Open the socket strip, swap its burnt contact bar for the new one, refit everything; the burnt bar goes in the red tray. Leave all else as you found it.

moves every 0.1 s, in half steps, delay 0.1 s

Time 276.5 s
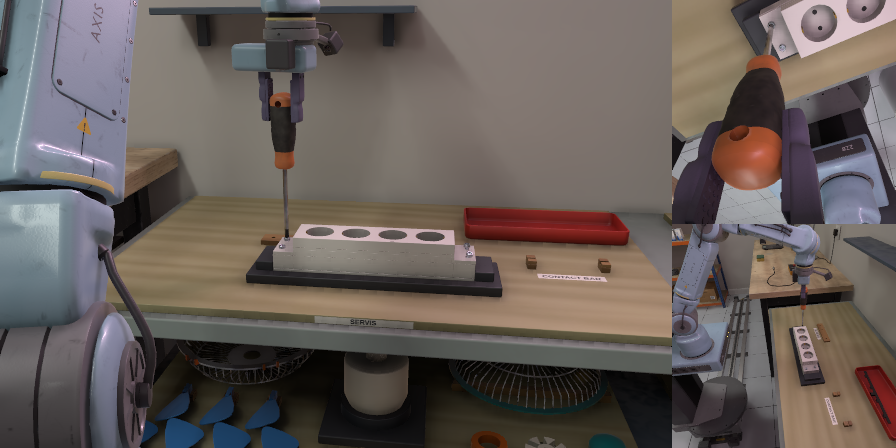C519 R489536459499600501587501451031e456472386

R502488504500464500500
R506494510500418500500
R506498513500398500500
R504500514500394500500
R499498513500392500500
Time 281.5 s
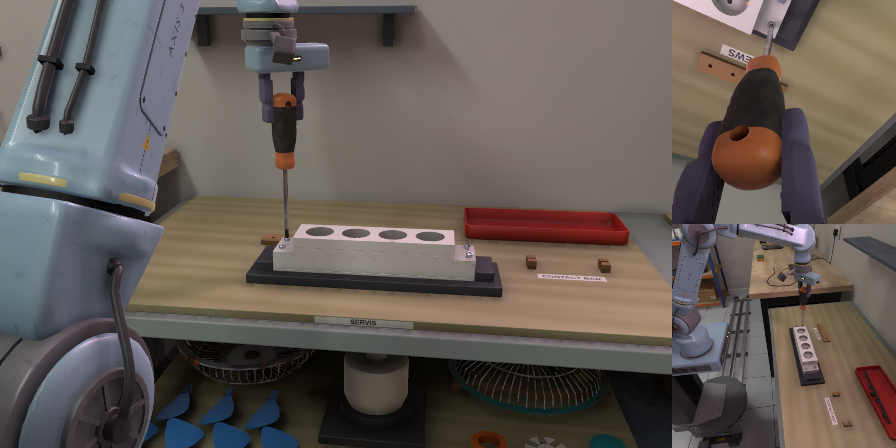C519 R482535461500600500405500470031e476470381

R501504514502608501500
R504504516500610500500
R505504515501608498500
R509504512501610498500
R513504510503610499500
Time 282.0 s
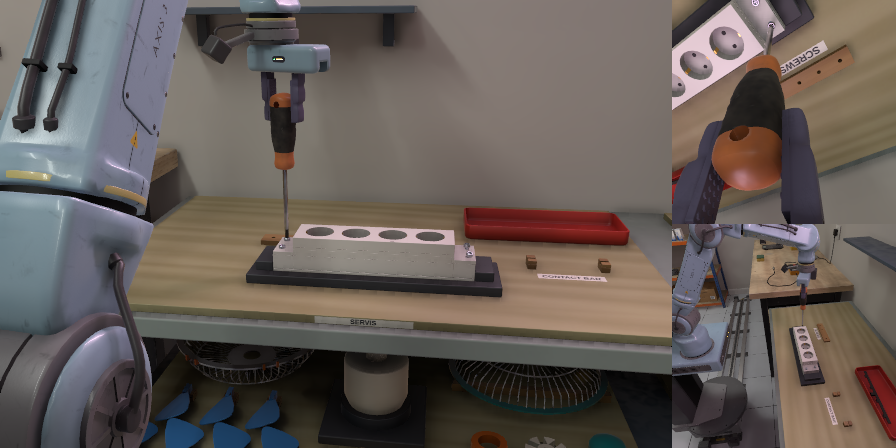C519 R483536464500600500424500565031e471472385

R514504508500612500500
R515504506501612498500
R515504502501614498500
R515504498501614498500
R515504495501612498500e490500501
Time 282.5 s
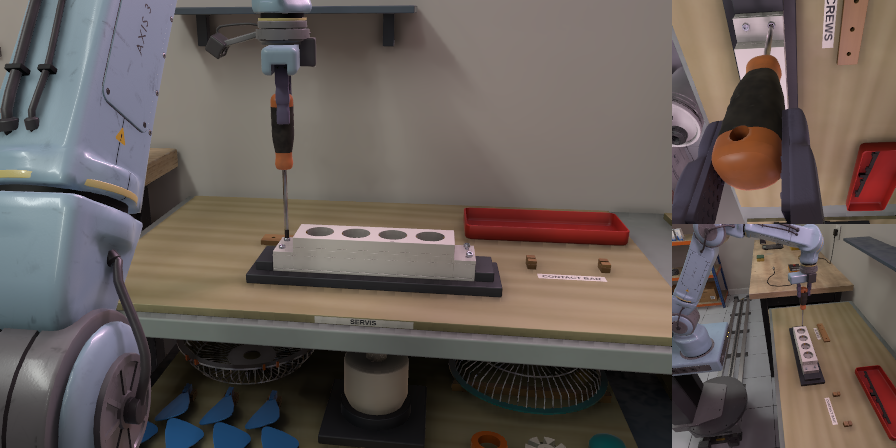C519 R487536465499600500519500598031e467473387

R513504494500610500500e488500500
R512504491500610500500e482498499
R506504490499608497500
R505504487499610497500
R504504486500608500500
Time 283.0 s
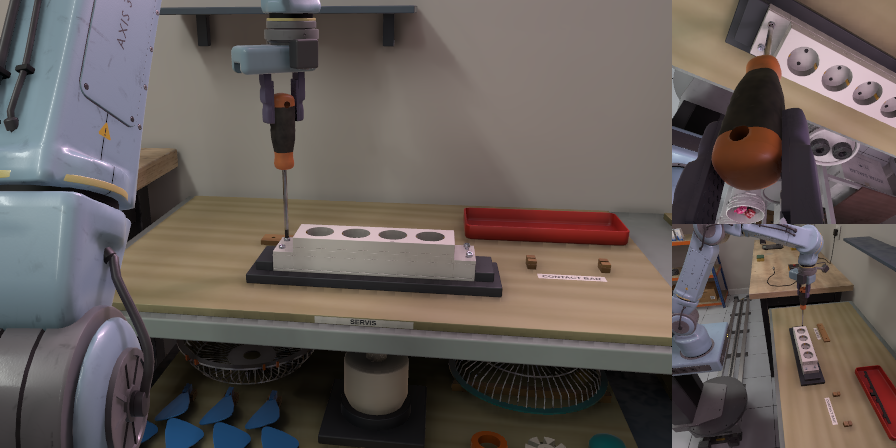C519 R489536463500600500590500544031e464473387

R499504486500610500500
R496504486498610499500
R493502489498606499500
R495496492500568500500
R498490496500522500500
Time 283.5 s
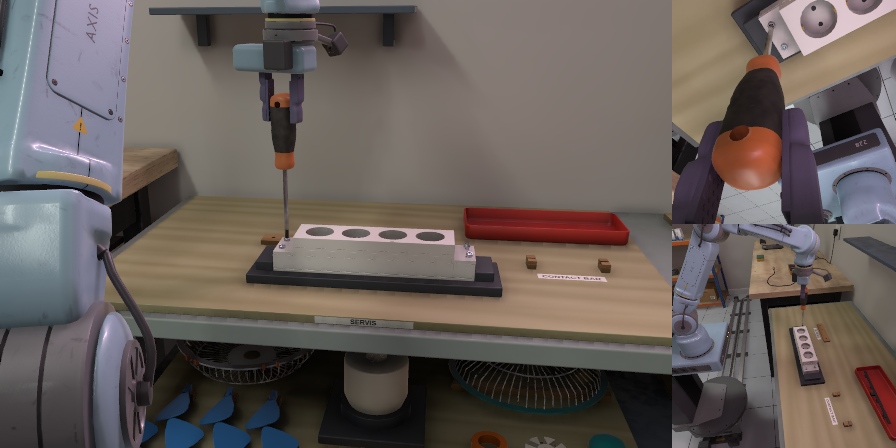C519 R489536459499600500587501451031e456472386

R502488504500464500500
R506494510500418500500
R505498512500398500500
R502498513500394500500
R499498513500394500500
